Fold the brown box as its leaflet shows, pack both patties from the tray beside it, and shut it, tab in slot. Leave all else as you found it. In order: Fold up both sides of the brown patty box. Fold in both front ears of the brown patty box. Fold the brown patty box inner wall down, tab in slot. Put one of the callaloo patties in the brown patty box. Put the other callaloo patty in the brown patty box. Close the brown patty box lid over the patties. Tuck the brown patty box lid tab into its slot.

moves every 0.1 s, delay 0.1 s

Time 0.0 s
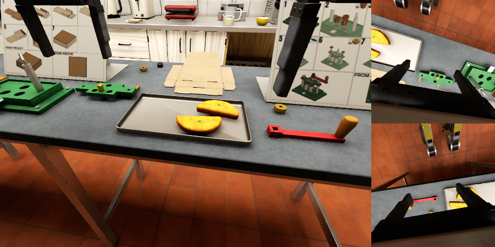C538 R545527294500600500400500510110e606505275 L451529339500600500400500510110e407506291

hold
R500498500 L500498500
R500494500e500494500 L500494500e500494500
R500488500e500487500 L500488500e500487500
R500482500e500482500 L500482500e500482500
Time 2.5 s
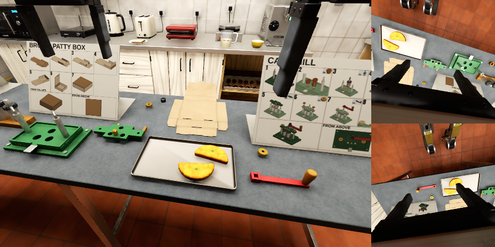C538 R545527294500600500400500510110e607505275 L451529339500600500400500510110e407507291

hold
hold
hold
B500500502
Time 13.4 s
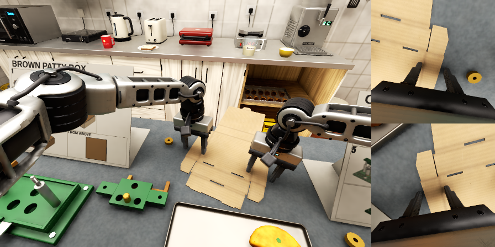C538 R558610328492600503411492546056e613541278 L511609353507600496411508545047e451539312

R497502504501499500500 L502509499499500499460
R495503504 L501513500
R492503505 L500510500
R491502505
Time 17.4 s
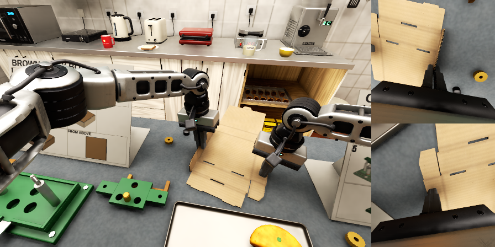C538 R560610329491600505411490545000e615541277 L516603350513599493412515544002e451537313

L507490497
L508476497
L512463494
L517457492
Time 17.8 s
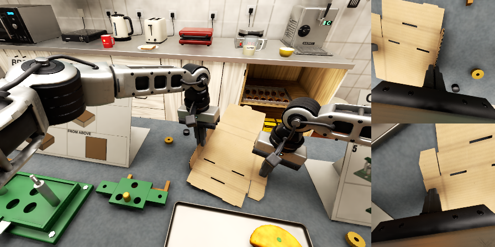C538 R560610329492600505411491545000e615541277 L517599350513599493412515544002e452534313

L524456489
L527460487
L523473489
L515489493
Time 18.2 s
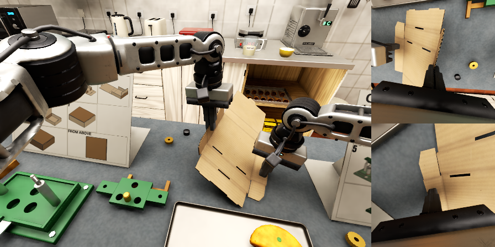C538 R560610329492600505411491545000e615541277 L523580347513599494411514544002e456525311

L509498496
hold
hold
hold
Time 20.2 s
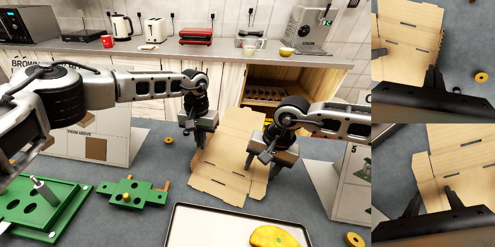C538 R557610330494600503411493545058e612541280 L516604350514599493412516544002e451537312

R489490506504499506500
R490489505503499506500
R491489505503500506500
R492491504503500505460 L507502496498501497514
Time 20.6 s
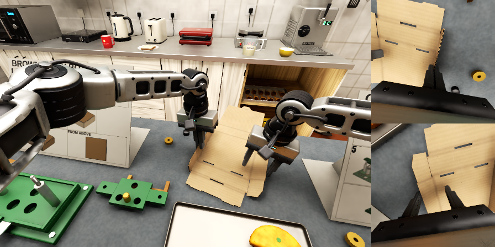C538 R555606331489599505412487545058e613540279 L516604351513599494411514544002e451536312

R494495503502500504460 L507502496498501497506
R496499502501500503460e501498499
R496500502501500502484e500498500
Re500500500
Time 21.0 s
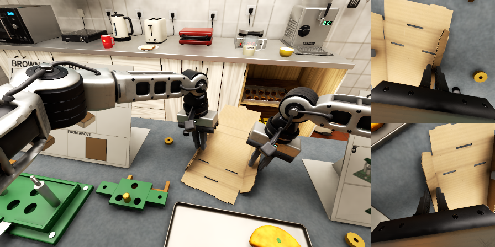C538 R554604331486599507412484545008e613540278 L516605350514599493412516544010e451537312

hold
R496501501
R493499503502499503500 L510498495498501496500
R488497505503499505506 L515496492497501494503
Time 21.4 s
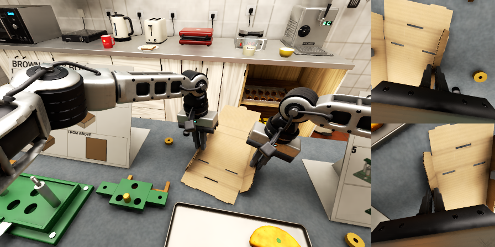C538 R554604331485599507412483545008e613540278 L516605350514599493412516544010e451537312

R486498507503500507500 L518497491496500492500
R485501507504500508504 L516501491496500491504
R485504507505500509500 L515504492495501491500
R487507506505500509504 L514505493495501491504
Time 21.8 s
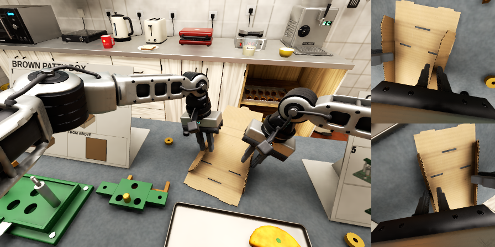C538 R549604334476596512414473543019e613541278 L522604347524596488414527543019e451539312

R490509505504500508500 L512506494496500492500
R492509504503500506500 L510509494497500493500
L509510495
R498504501 L507509495
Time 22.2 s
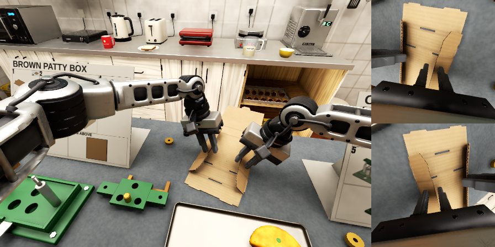C537 R546606336468593517417464542024e615544277 L524605347532593485416535542024e450542313

R502499499498499498500 L503503497500501502500
R507493496496500495500 L498498500501501505500
R512492494496500494500 L492495503502500506500
R514493493497500494500 L487495506503500506500
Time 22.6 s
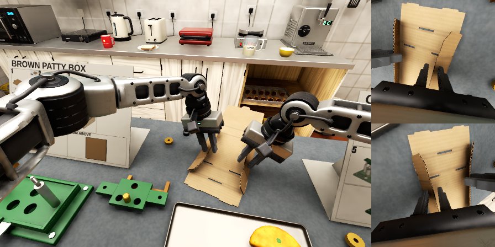C538 R548604334473595513415470543024e614542277 L523604347527595486415530543023e451541312

R516498492498500495500 L483499508503500505500
R515502489497500497500 L482503505500501504500
R502504476490497503500 L480504487492503506500
R487504463484495509500e503504496 L478504468483504508500
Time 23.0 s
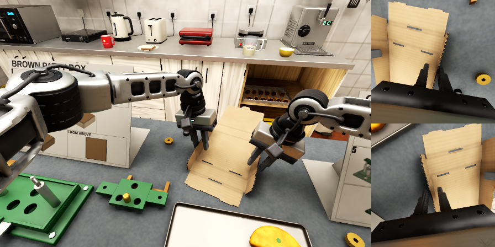C538 R554604329478597508413477544024e616541275 L516604349519597487413523544023e449539312

R481503460483495510500e501505498 L479503462482504508500
R482502466485496508477e499504501 L482502466484504507477
R489501480491498504500e499505501 L490501479490503505500
R496501493496499501500e499504501 L497500492
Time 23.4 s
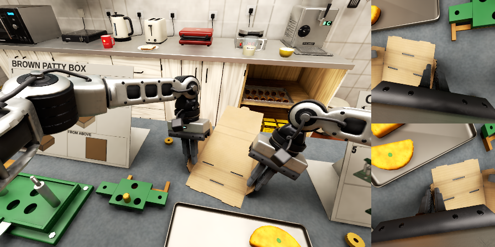C538 R547604314466593484414476544003e617542274 L507604334508593463413524543002e446540312

R500501499e499501501 L500500498
Re499500501
hold
hold
hold
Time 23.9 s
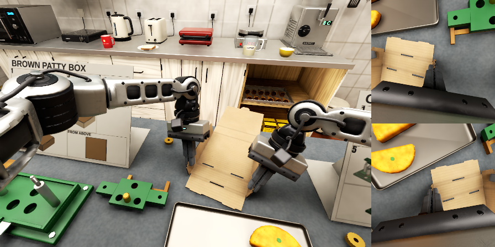C538 R546604313466593483413476544002e617543274 L507605333507592463413524544002e446540312

R497501502497509501500 L503500498498491502500
R494500504494520501500 L506499497496480504500
R492499507492532503500 L510498498493468505500
R491499510491542505500 L513498499491459505500
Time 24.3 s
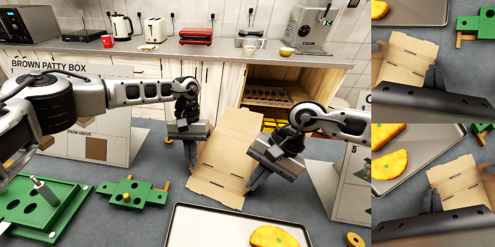C538 R545604315462592486424478562002e617543274 L509604333511591461405522524002e446540312

R492499512490546505500e507498491 L515497501490455504500e488499499
R495499513490546505500 L515498503490454504500e487497499
R497500514490547505500 L514498505490454504500e486498499
R500500514490547505500 L512499507491454505500e485495498
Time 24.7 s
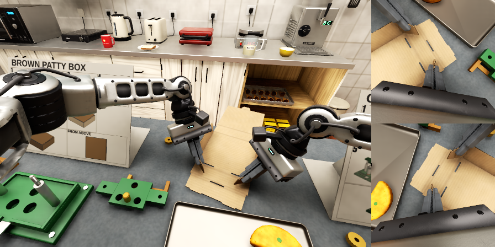C538 R542602320452587503481486597002e620542270 L515602334532587463411514457002e442539312

R502501514490546505500 L511499509491455505500e488492499
R504501514491546505500 L509500511491455505500
R507502513491546505500 L506500513491454505500
R509503511490547505500 L504501514490454505500
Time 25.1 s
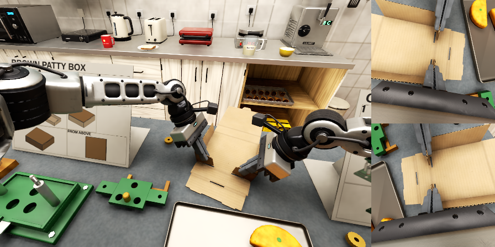C538 R543602326455586524547500588002e622541267 L519602338546586478458499409002e436537311

R510503509490547505500 L502501514490455505500
R511504507490546505500 L499502514491455505500
R512504506491543504500 L497502513492457505500e506472498
R511504504493538504500 L496502511493463504500e511473498
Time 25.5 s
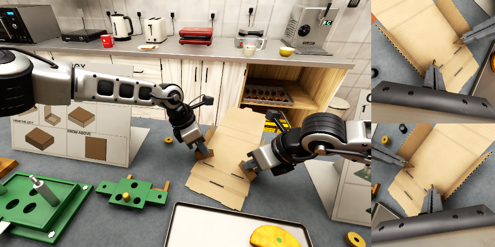C538 R547602330470588538591515538002e622541267 L520603344549587499524485404002e435530311

R507503502496523502500 L497502507496478502500e507483498
R501502501499505500500 L499501502499495501500
R494501499503483498500 L502500495503517499500
R489500497507464496500e503497496 L504499490507536497500
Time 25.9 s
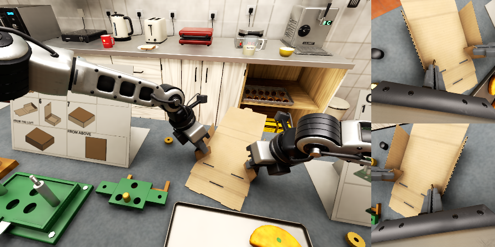C538 R549603330477589540597518516002e621542269 L519603345546589505545482413002e437523310

R488500494509456495500e504495495 L502499487509545495500
R489500492509455495500e502497497 L500499486509545495500
R492501491509458496500e501498498 L498499488508542495500
R494502491508461496500 L497500489508538496500
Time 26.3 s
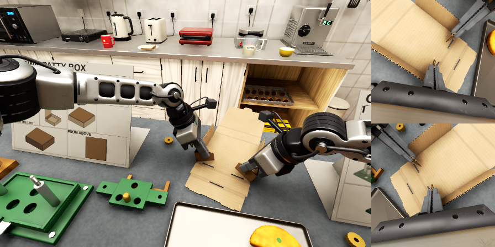C538 R543602327458586529564505577002e622540267 L520602339548586483475495403002e435535311

R496502492507466496500 L496500491507533496500
R498502493506471497523 L497500493506528497523
R500502496504483498500 L498500496503517498500
hold
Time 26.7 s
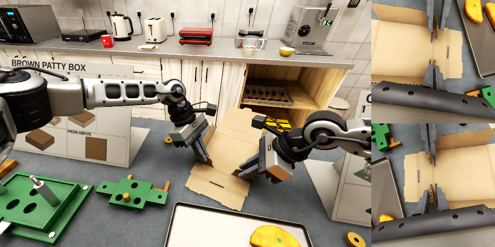C538 R542602324452586518530496595025e622541267 L518602336543586472441504420019e436538311

R499500500500499500500
R500497501499500500500 L500498499501500501500
R505484503496503498500 L495486494502500503500
R510472506491509495506 L490474486504499507496
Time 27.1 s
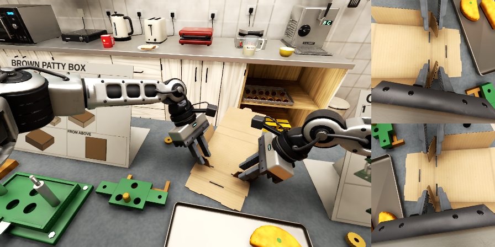C538 R542601324452586517528497596025e622541267 L518601335542586472439504421025e437538311

R511477516482523490500 L487481471507494513500e490460495
R511489526475536485519 L487496458509489518487
R512496531475543482500e461479541 L488505459508488518500
R513496530478544481519e458480537 L490507468507490515494
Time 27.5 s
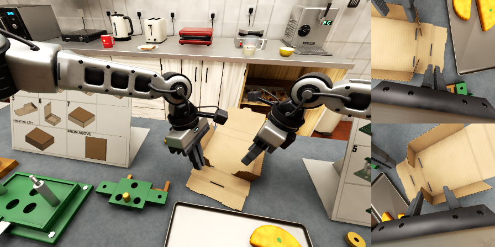C538 R547593332472596505564514575050e615534276 L513595321525596486447501415006e433523309

R513499529484544484500e462486529 L493508480505492511500
R513504529489543488512 L495509489503494508500
R514506529493543490500 L496510493502495507500
R514507528495543490525 L496510493502496507500
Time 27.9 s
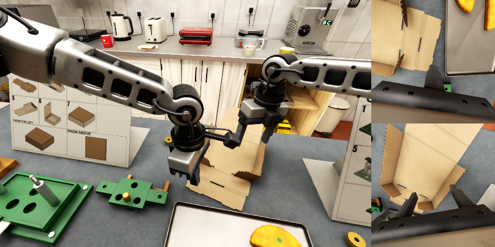C538 R553593345493600493598508516081e599528289 L510599314511599494457500410000e438514308

R514507528496543490500 L496510493503496507500
R512506527498540490500 L496509494503496506500
R508504517499524493500 L498505496
R503502506500508498500 L499501498501499501500
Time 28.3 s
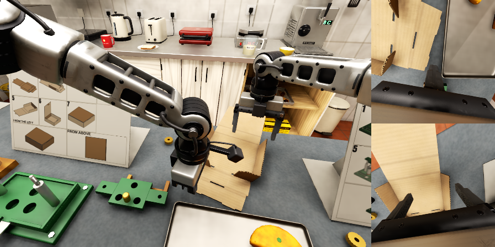C538 R558596356502599489590494457106e586530296 L508603311502600499462500407000e444512308

L500500500
hold
R500503500 L500502500
R500519499 L500510500
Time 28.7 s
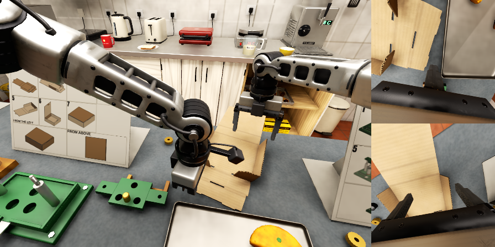C538 R558596357502599489589493455106e584531297 L508603311502600500463500407000e445512308

R501535498500501500500 L501518501500501500500
R502537499 L501518501
R501527500 L501513502
R500513500 L502507504
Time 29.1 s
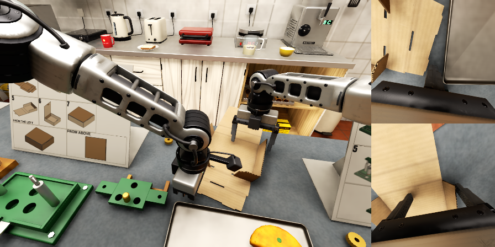C538 R559609356502599489589493454106e584536297 L508610311502600499462500407000e446515309

L504503507
L503499507
L502496505
L501491503
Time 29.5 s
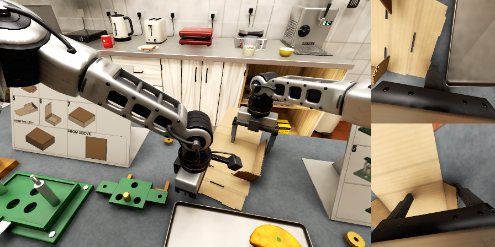C538 R559609357500600491589495454106e585538297 L509610313501600499462500408000e447517310

R500507499 L502488503500500499500
L502488504498500496500
L502487505496500493500
L503487506495500490500
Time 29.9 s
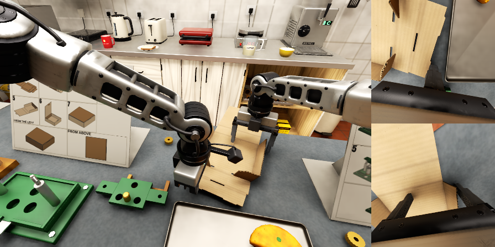C538 R559609357500600491589496454106e585538297 L509606313505600497462499408000e445516309

L504487507494500488500
L504487508494499486500
L504487509494499486500
L503492507496500491500
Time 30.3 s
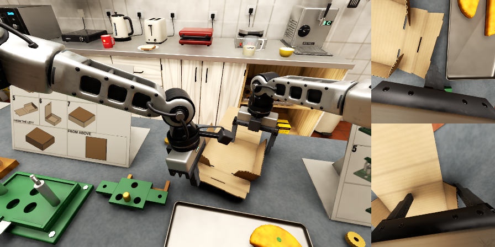C538 R559609357500600491589496454106e585538297 L511600316522597488462497408000e435519309

L502497504
hold
hold
L503494507502510496500e499500500
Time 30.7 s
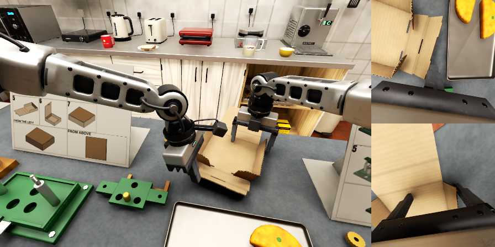C538 R559609357500600491589496454106e585538297 L511599316527595486461497408000e431521309

L504489512505521492500
L503488515507528490500
L500489516509533490514
L496493520513542488509
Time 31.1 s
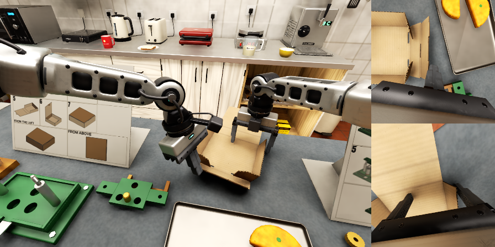C538 R559610357500600491589496454106e585538297 L512595320532593483434509425000e429524309

R499507498 L494497524517549486517
R497507499 L494500528518549485500e494519500
R495507500498499498490 L498502530517547486523e503516502
R493508501 L503504534518546488500
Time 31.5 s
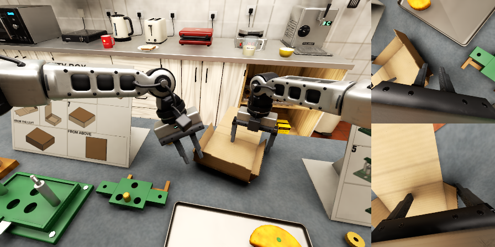C538 R559609358500600491588495454105e584538297 L509593330538590481408536489042e425531309

R493508501497499498484 L509504534518543490508
L510507528511526493500
L509509521504509496500
L508510516500501498500
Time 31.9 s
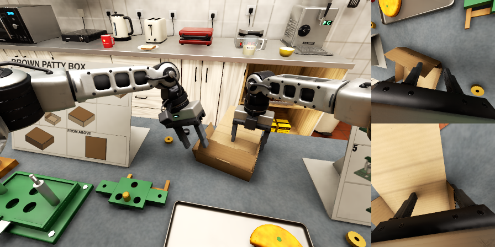C538 R557609358501600491589495454085e582538298 L512594342540589479421545541053e432537311

L509510512
L515510503500499499500
L521508497500499499492
L519509501501499502500
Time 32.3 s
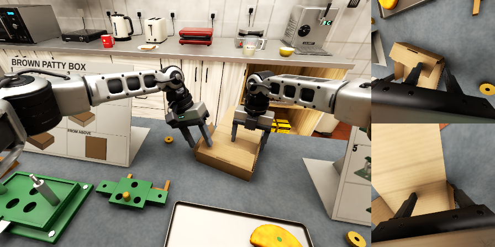C538 R557609358501600491589495454085e582538298 L517597345542588478422547541053e438541312

L513512507502500504500
L507510507
hold
L503504501
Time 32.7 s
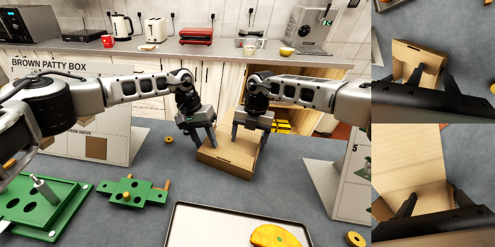C538 R557609359501600491589495454084e582538298 L521600347539590480420544542045e445542313

hold
hold
hold
L502502498506499512500
L501500496512498524500
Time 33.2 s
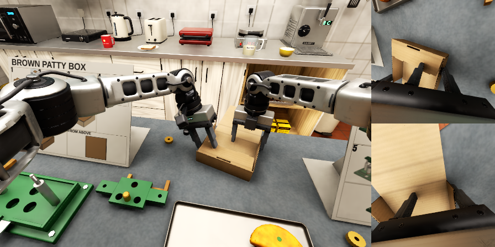C538 R557609359501600491589495454084e582538298 L521600347538590480420543542045e445542313

L500497494514495531500
L499496495514489533500
L499495494511479530500e550479491
L499496492507468524500e546489489
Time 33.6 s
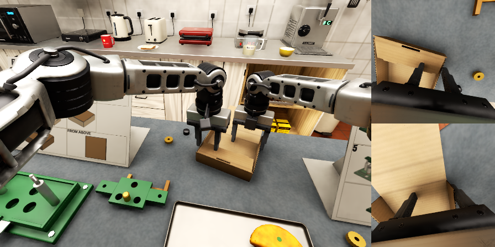C538 R557609358501600491589495454085e582538298 L521598346499600500408499539044e459530312

L500498489502456514500
L501501488500446505500
L504502488499442501500
L506502488500442500500
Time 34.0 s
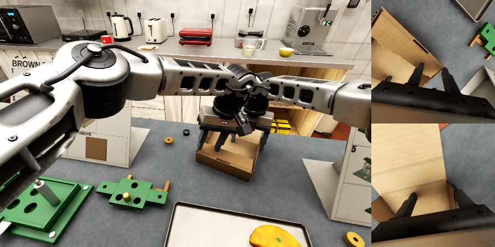C538 R557610358501600491589495454085e581538298 L520597342477597495405476479044e473529308

L507504490504448496500
L506507494508457493500
L504511498512472491500e472487505
L502516501513487491500e477487503
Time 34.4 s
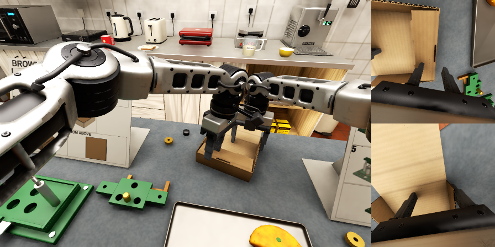C538 R557610358501600491589495454084e582538298 L524598337491599488445485418044e467529310

L500516501509495495500e487496502
L499515501e496503501
L499510501500500500500
hold
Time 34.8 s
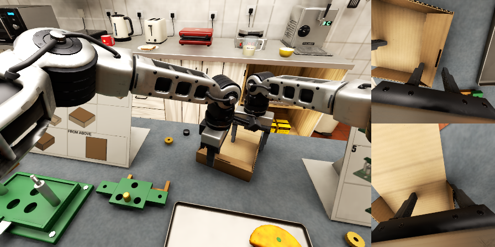C538 R557610358501600491589495454085e581538298 L524603337500600501455501411045e461526311

hold
hold
L498508500498500498500
L497511500496500495495
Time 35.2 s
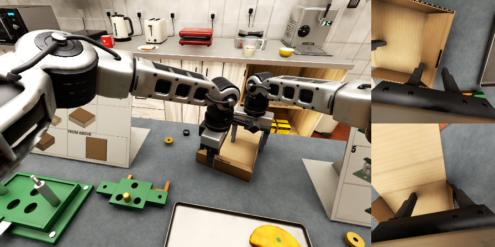C538 R557610358501600491589495454085e581539298 L524604337501600501454501411045e461526311

L497512500494500492500
L497511499493500489490
L498509498491500486500
L497507497490500483484
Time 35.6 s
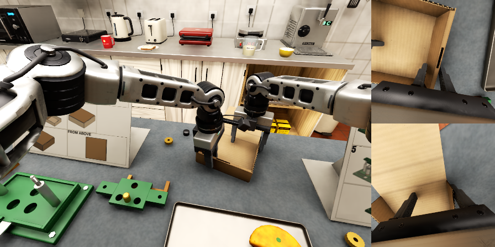C538 R557610358501600491589495454084e581539298 L524607337516599493454501411030e454530312

L496505497489500481500
R499506498 L494505495488500482490
R501499497 L494504495491500489490
R502488497498499498508 L495503496495500497492
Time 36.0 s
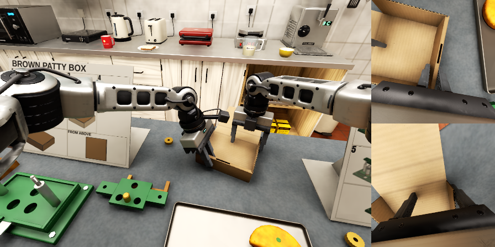C538 R557610358501600490589495454085e581539298 L523606337542589482454503411016e441539312

R503468497 L497502496497500501493
R501454496500500500500 L498501497497500502493
R494467485503501503500 L498500498497500502494
R487487473506500505500 L499500499499500501495
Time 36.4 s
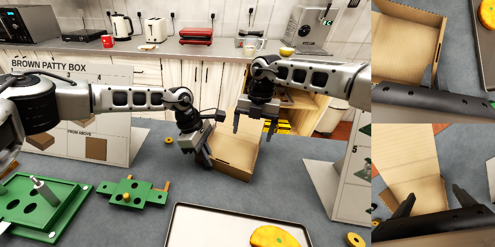C538 R557596356501600490589494454093e584532297 L522606336542588479454501411009e439540312

R483497466508500506460
R479498460509500507460
R477499456508500508460e531489477
R478505457505500505460e520493484
